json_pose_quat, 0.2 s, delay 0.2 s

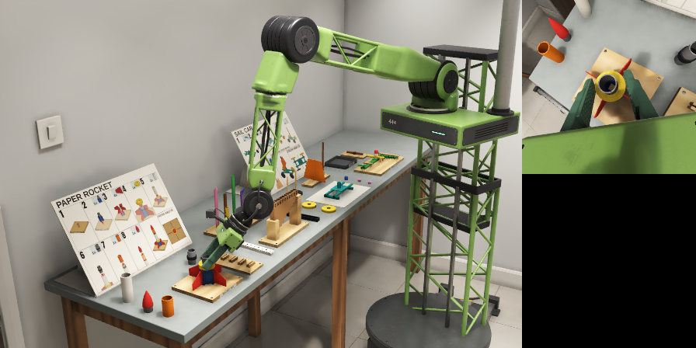R 1001 -9 73, 62 -28 -73, -41 -91 0, 47. Base. Camera 1743 1394 874, -53 -78 -32, -82 57 -3
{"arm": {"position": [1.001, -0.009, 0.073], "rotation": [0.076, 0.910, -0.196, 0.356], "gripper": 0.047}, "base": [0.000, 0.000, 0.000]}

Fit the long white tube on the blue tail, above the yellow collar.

{"arm": {"position": [1.000, -0.009, 0.074], "gripper": 0.064}}
